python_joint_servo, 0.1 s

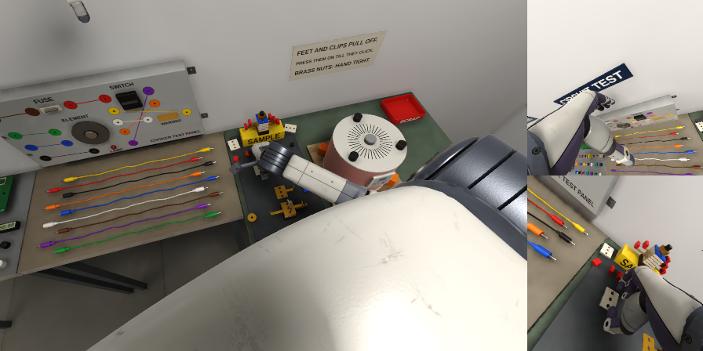R joints -3 28 -21 102 -3 -63 49, 474 -275 806, 0 0 -100, 95 -32 0, 20, tips 16 23 106, 17 72 107, 6 44 74, -10 40 65, -21 38 59. L joints 99 7 -69 76 59 -98 61, 624 -36 1322, 0 0 -100, -100 0 0, 96, tips 15 12 123, 21 -106 124, 4 -106 125, -13 -107 122, -28 -104 102. Torso joints 827. Base. Head -34 60. Camera 105 -38 1522, 41 -28 -87, -56 -83 0
right.servo_j([-0.048, 0.482, -0.359, 1.789, -0.047, -1.101, 0.860])
right.gripper.move(0.020)
right.move_thumb(0.016, 0.023, 0.106)
right.move_index(0.017, 0.072, 0.107)
right.move_middle(0.006, 0.044, 0.074)
right.move_ring(-0.010, 0.040, 0.065)
right.move_little(-0.021, 0.038, 0.059)
left.servo_j([1.732, 0.129, -1.211, 1.321, 1.029, -1.705, 1.067])
left.gripper.move(0.096)
left.move_thumb(0.015, 0.012, 0.123)
left.move_index(0.021, -0.106, 0.124)
left.move_middle(0.004, -0.106, 0.125)
left.move_ring(-0.013, -0.107, 0.122)
left.move_little(-0.028, -0.104, 0.102)
torso.move(0.827)
base.move(0.000, 0.000, 0.000)
head.move(-0.594, 1.052)

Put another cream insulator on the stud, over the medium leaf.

right.servo_j([-0.052, 0.486, -0.356, 1.789, -0.043, -1.086, 0.861])
right.gripper.move(0.026)
right.move_thumb(0.016, 0.018, 0.106)
right.move_index(0.016, 0.075, 0.108)
right.move_ring(-0.010, 0.040, 0.066)
head.move(-0.596, 1.050)
